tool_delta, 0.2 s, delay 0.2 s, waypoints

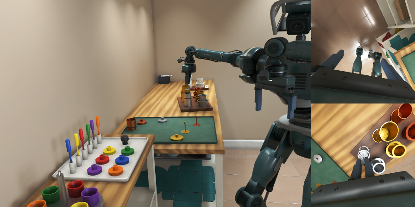R 189 350 1797, -12 99 8, 56 0 83, 11. L 376 285 877, 0 100 0, -53 0 85, 110. Base. Camera 536, -2 26 97, 100 7 0

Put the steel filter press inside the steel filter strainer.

R491501562500500500489 L500500500 B500500500
